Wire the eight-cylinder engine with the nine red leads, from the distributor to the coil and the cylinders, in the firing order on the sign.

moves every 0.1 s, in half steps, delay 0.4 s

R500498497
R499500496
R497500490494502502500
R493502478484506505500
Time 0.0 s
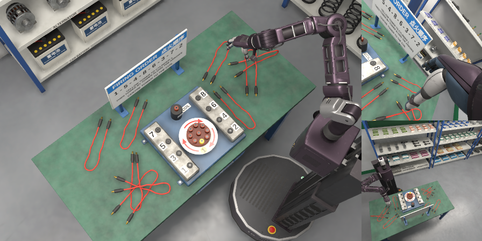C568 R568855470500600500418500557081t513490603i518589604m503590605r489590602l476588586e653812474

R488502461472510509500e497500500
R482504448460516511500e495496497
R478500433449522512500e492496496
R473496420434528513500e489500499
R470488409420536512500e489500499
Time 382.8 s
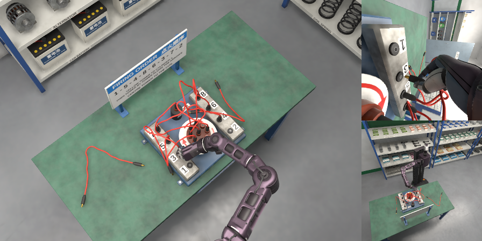C568 R508905378442567546437500422002t514530605i513551606m505538553r491536547l482535543e585848331

hold
hold
hold
hold
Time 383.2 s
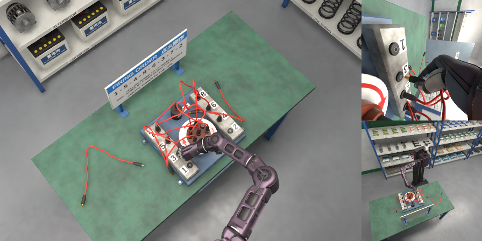C568 R508905378442567546437500422002t512530605i513551606m505538553r491536547l482535543e585848331

hold
hold
hold
Rt508529486
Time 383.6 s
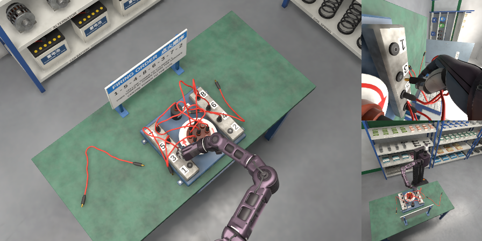C568 R508905378442567546437500422001t509530604i513551606m505538553r491536547l482535543e585848331

hold
hold
hold
hold
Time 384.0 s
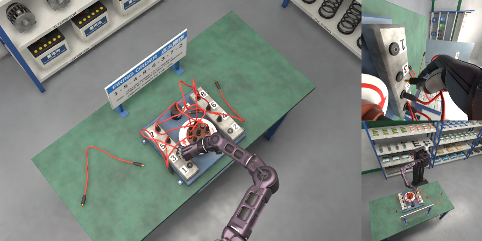C568 R508905378442567546437500422001t508531604i513551606m505538553r491536547l482535543e585848331

hold
Rt509529486
hold
R497502497497500501500
R494508493495500502500
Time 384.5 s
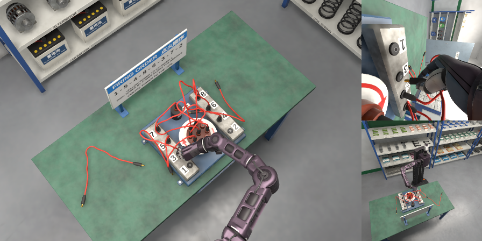C568 R508905378442567546437500422001t509531604i514551606m505538553r491536547l482535543e585848331

R495510491492500503500
R495510491
R496506494495500502500t509529485
hold
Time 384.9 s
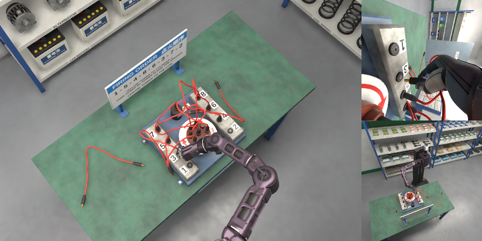C568 R507906377442568545437498422001t509530604i514551606m505538553r491536547l482535543e584848331

hold
R499498497
hold
hold
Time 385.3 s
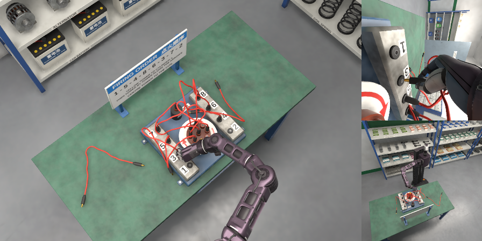C568 R507908376441568543437494422002t511530604i513551606m505538553r491536547l482535543e583848331

hold
hold
hold
hold
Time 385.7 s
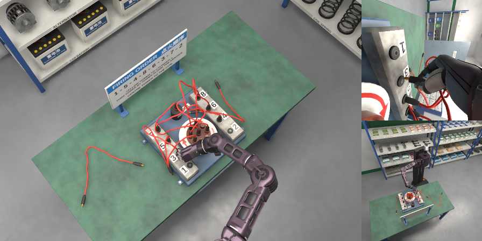C568 R507908376441568543438494422002t512530604i513551606m505538553r491536547l482535543e584848331

hold
hold
hold
hold
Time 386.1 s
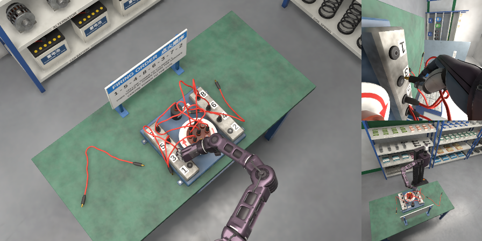C568 R507908376441568543437494422002t513530604i513551606m505538553r491536547l482535543e584848331

hold
hold
hold
hold
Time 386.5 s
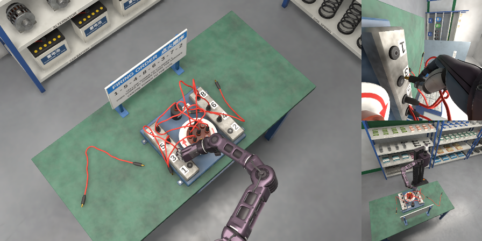C568 R507908376441568543437494422002t513530604i513551606m505538553r491536547l482535543e584848331

Rt504529486
hold
hold
hold
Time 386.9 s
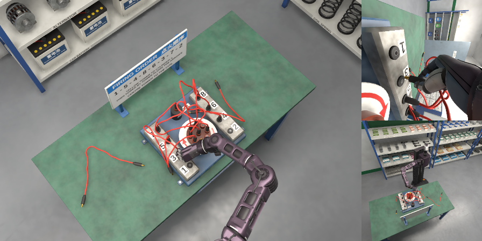C568 R507908376441568543437494422002t513530604i513551606m505538553r491536547l482535543e584848331

hold
hold
hold
hold
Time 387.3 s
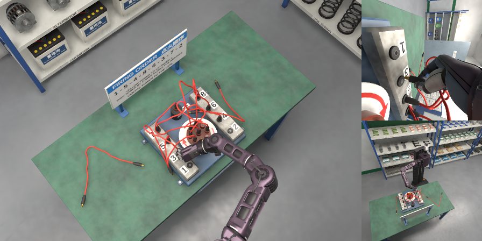C568 R507908376441568543437494422002t513530605i513551606m505538553r491536547l482535543e584848331

hold
hold
hold
hold
hold
Rt503529485
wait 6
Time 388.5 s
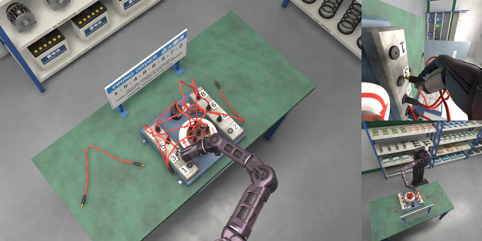C568 R507908376441568543437494422002t512530604i513551606m505538553r491536547l482535543e584848331

R500498500
R499496506
R501494513
hold
hold
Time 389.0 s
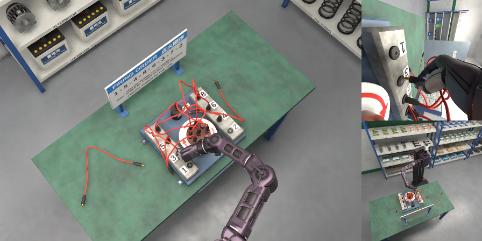C568 R507908376441568543437494422002t512530604i513551606m505538553r491536547l482535543e584848331

hold
hold
hold
hold
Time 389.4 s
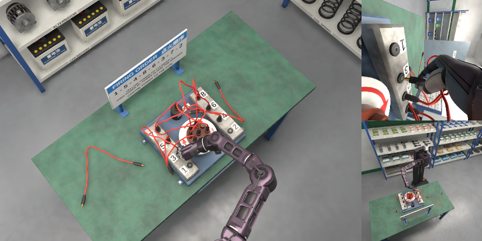C568 R507907378441568543438494422001t510530604i513551606m505538553r491536547l482535543e583848332

hold
hold
hold
Rt508529486
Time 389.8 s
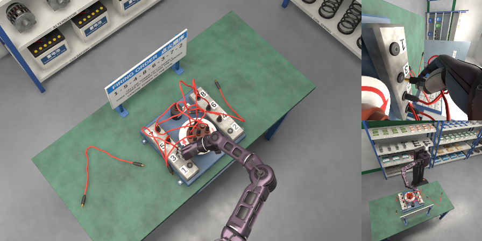C568 R507907378441568543438494422001t510530604i513551606m505538553r491536547l482535543e583848332

hold
hold
hold
hold
hold
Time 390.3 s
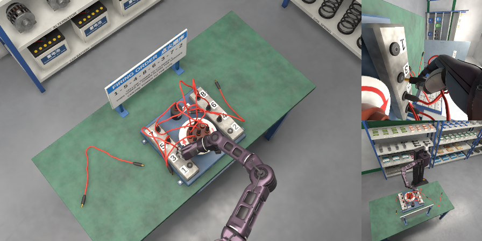C568 R507907378441568543437494422002t511530604i513551606m505538553r491536547l482535543e583848332

hold
hold
hold
hold
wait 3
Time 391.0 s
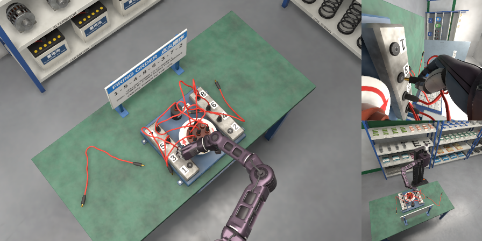C568 R507907378441568543437494422002t511530604i513551606m505538553r491536547l482535543e583848332

hold
hold
hold
hold
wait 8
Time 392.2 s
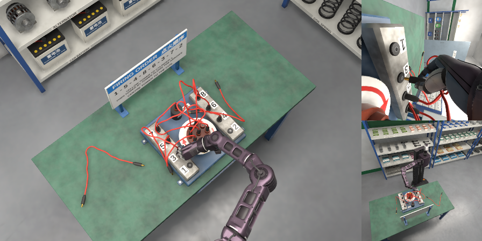C568 R507907378441568543437494422002t512530604i513551606m505538553r491536547l482535543e583848332

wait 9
R497506497
R496514494
R495518496
R497516497500500500500
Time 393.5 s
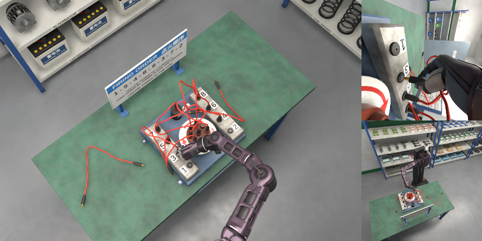C568 R507907378441568543437494422002t512530604i513551606m505538553r491536547l482535543e583848332

R499510497
R501508498
hold
hold
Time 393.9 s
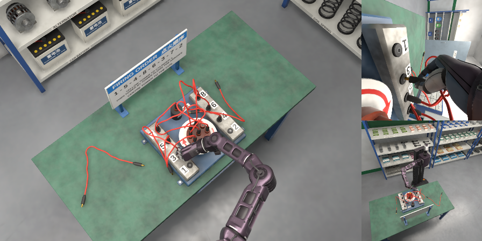C568 R506909378441568543437495422002t511530604i513551606m505538553r491536547l482535543e582849332

hold
hold
hold
R503506499497500497500t509528486
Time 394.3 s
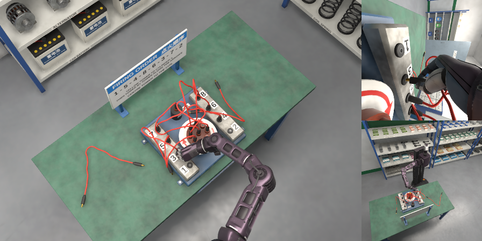C568 R507910377441568543437495422001t510530604i513551606m505538553r491536547l482535543e582850332

R504510500496500494500t509527487i505472486
R504510502t509526488i505473487
hold
R502508501t509525489i505474488
hold
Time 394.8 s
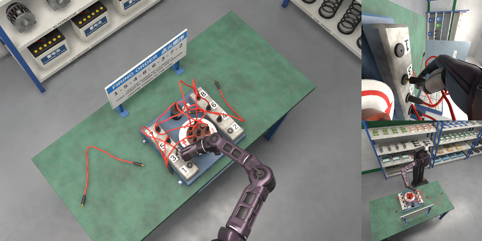C568 R507910377441569542437494422001t510531604i513551606m505538553r491536547l482535543e582850332

Rt508524489i505475488
hold
hold
hold
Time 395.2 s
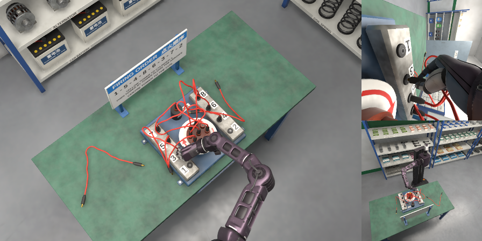C568 R507911378442570542437495422002t511530604i513552606m505538553r491536547l482535543e581850333

R501504498499508497500
R499504497499518497500
R500506496499528497500
R498506495500532500500
R498504495500536500500
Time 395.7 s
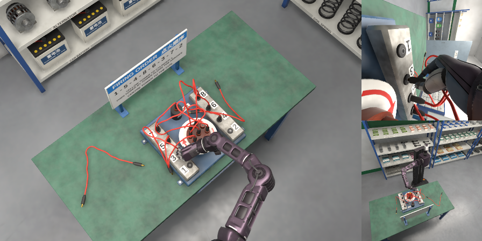C568 R507911378442570542437495422002t511530604i513551606m505538553r491536547l482535543e582850332

R497504497500536500500
R497504497501532498500
R497504497500526500500
hold
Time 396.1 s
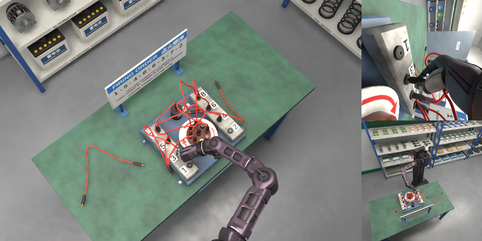C568 R507911378451571551425495434002t511530604i513551605m505538553r491536547l482535543e587852329

hold
hold
R501502498
hold
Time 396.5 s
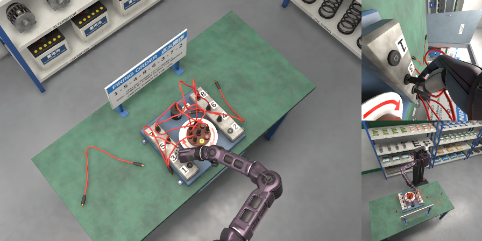C568 R507911377462570560413495450002t511530604i513551605m505538553r491536547l482535543e589851327

R503508499
R504514502
R505522502499502497500
R507528503
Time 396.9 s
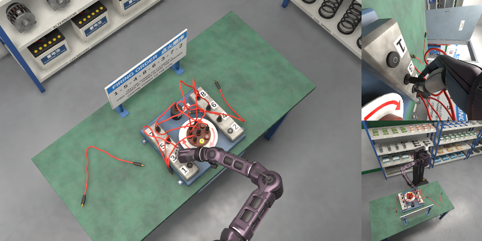C568 R507911377462570560413495451002t511530604i513551605m505538553r491536547l482535543e590851327

R507530503
hold
Rt505523490i505474489
R505520502497500497500
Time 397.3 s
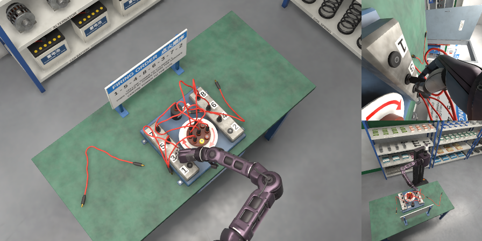C568 R507913378462570560413495451002t511530604i513552606m505538553r491536547l482535543e589852327

hold
hold
R498506499
R495498498
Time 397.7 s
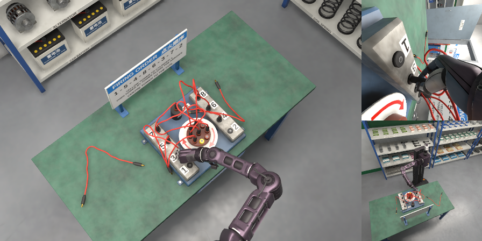C568 R508913378462570561413495451001t509532604i513553606m505538553r491536547l482535543e589852327

R493498497
R495500498
hold
hold
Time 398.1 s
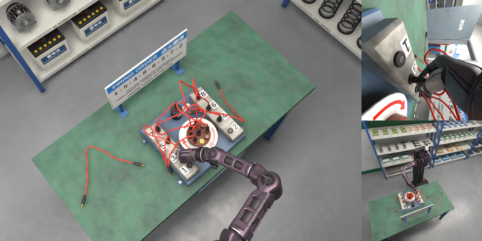C568 R508913378462570560413494452001t508532603i513553606m505538553r491536547l482535543e589852327

Rt502512496i502487496
Rt500501500i500501500
Rt500498500i500502500
Rt500496500i499504500
Rt502494500i500504500m500500502r500500501l500500501
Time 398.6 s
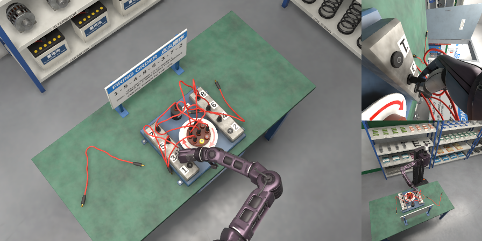C568 R507913378463571560413495452003t509530604i513553606m505538553r491536547l482535543e589852327

Rt503494500m500497504r500498505l501498502
Rt502497500i500500499m500499506r500499504l500498504
Rt502499500i500498499m500500503r500498504l500499503
R503488488m500500502r500500504l500500502
R511470474i500499500m500501503r500500504l500501503
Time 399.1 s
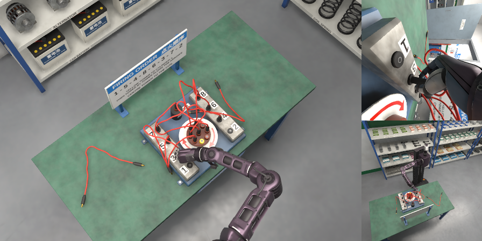C568 R507914378463571560413495452010t511524604i512557606m505537554r491535548l482534544e589852328

R522448460
R527430449m500501504l500500501
R525412450t500497500i500503500m500500502l500500501
R519392458m500500502
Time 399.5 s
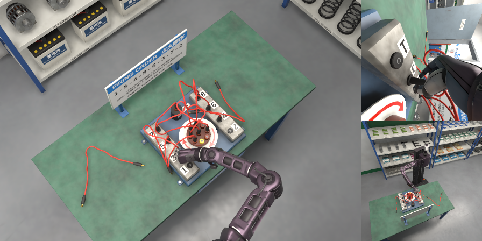C568 R508911376463571560413495452010t512523604i513556605m505536558r491534554l482533547e591851326

R511378474l501500501e532476462
R504366486
R498360495
R496360498l500499500
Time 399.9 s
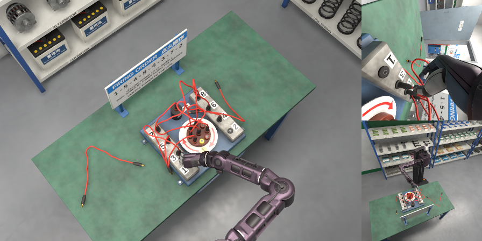C568 R513896367463571560413495452013t512521604i513558605m506537562r491534555l481534549e600845317

R496358500
R496358500
R494372499
R496396500
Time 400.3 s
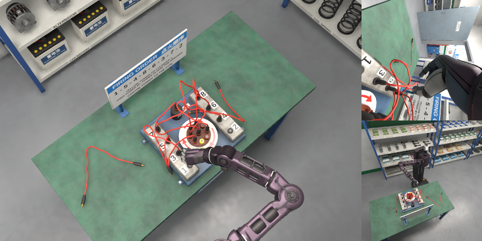C568 R514870366463571560413496452015t512520604i513559605m506537562r491534555l482533550e603841314

R496430500
R496466498
hold
hold
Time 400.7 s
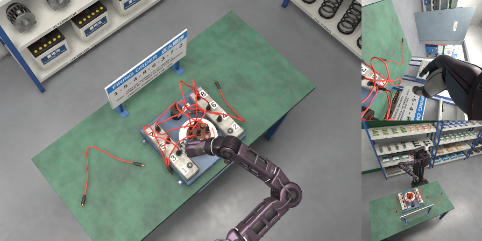C568 R514846366463571560413495452015t512520604i513559605m506537562r491534555l482533550e599840319

R498500499
hold
B501497501
B502491503
B503484505
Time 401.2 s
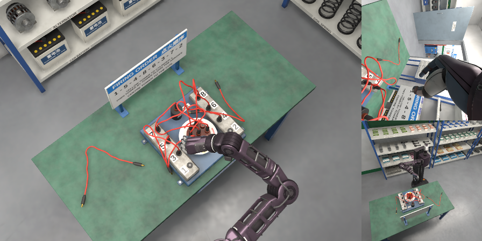C568 R513841366463571560413495452015t512520604i513559605m506537562r491534555l482533550e597839320

B503477507
B504471509
B506465511
B507459513
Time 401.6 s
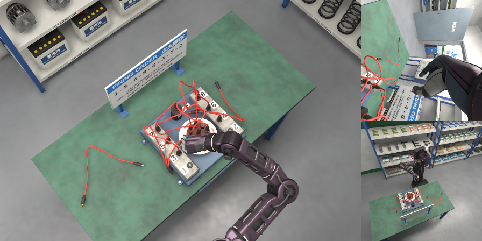C568 R513841368463571560413496451015t512520604i513559605m506537562r491534555l482533550e598840323

B508453514
B509449516
B510445517
B510443518
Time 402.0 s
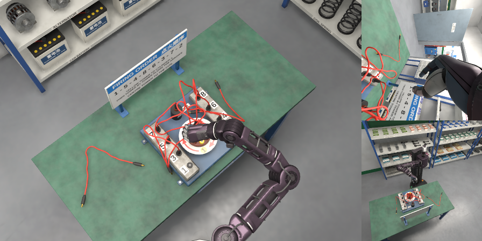C568 R515841381461571558415495448015t512520604i513559605m506537562r491534555l482533550e600840338

B510441518
B511439519
B511437520
B511436520
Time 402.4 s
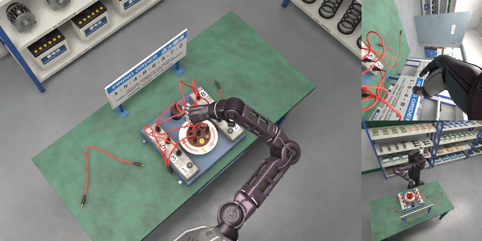C568 R516842401458571556417495444015t512520604i513559605m506537562r491534555l482533550e604840362

B511436520
B511437519
B511440519
B510443518
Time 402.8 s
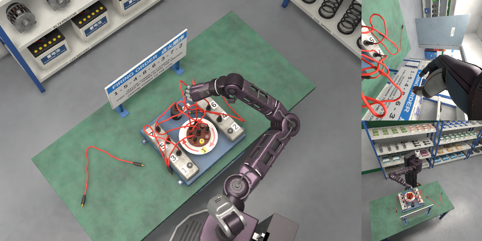C568 R517841423455571554420495440015t512520604i513559605m506537562r491534555l482533550e606840389

B509447517
B508451515
B508455514
B507459513
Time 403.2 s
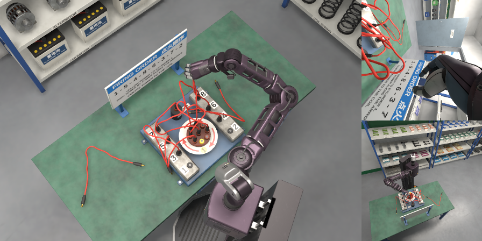C568 R516842445452571551424495435015t512520604i513559605m506537562r491534555l482533550e607839417

B506464511
B505471509
B504478507
B502485505
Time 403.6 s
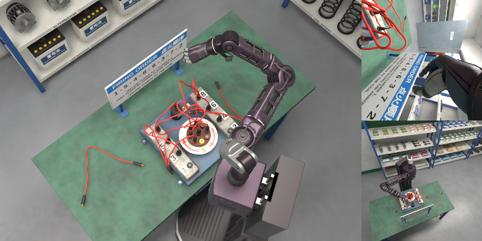C568 R514841462450571549426495432015t512520604i513559605m506537562r491534555l482533550e606839437

B501491503
hold
hold
hold
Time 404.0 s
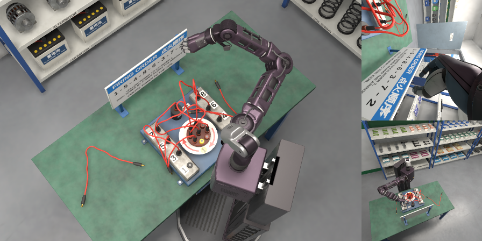C568 R513842471449571548428495431015t512520604i513559605m506537562r491534555l482533550e606839448

E507505
E528520
E554540
E571553
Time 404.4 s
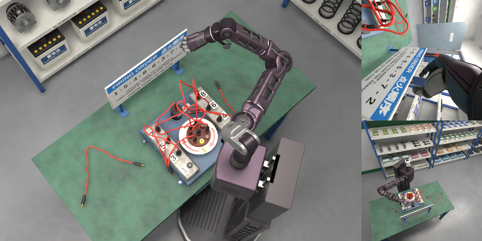C568 R513841471449571548428495431015t512520604i513559605m506537562r491534555l482533550e606839449

E566550
hold
hold
hold
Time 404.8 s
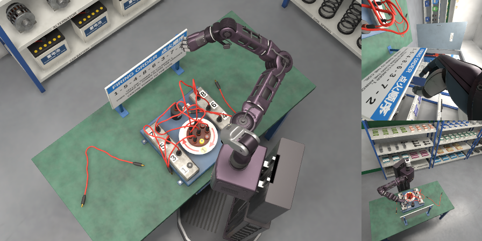C568 R513841471449571548428495431015t512520604i513559605m506537562r491534555l482533550e606840449

hold
hold
hold
hold
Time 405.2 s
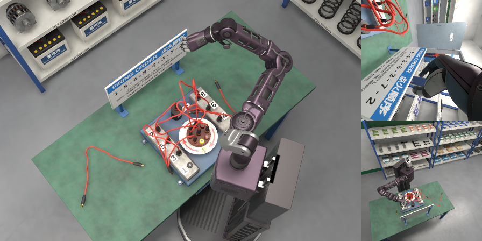C568 R513841471449571548428495431015t512520604i513559605m506537562r491534555l482533550e606840449

R479490483490500495500
R458478465478502488500
R429462441465502482500
R414458430455502479500
R421466434459502481500e370506539
R442476447470502484500
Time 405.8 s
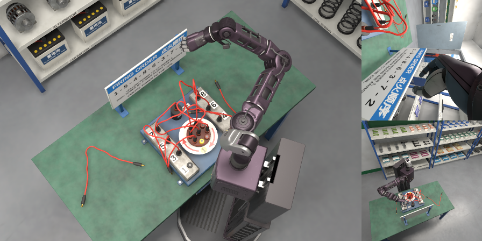C568 R510840469451575544428493431015t512520604i513559605m506537562r491534555l482533550e601839451

R461484458479500485500e442482506
R468484459482500488500e461470502
R466486458481500486500e470460498
R450490437474502479500e455454496
